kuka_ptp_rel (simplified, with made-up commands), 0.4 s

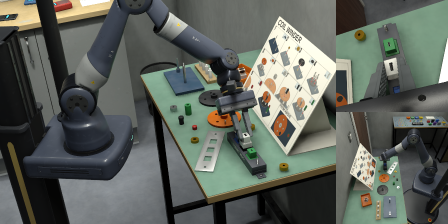R joints -13 40 90 -52 52 -69, 563 -24 73, 29 -57 -77, -89 -45 -1, 19. Torso joints 494. Base. Camera 694 -1389 968, -22 84 -50, 98 19 -10

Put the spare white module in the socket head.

PTP_REL {A1 -0.01, A2 0.48, A3 0.27, A4 -0.47, A5 -0.46, A6 0.76}
GRIP(0.4)
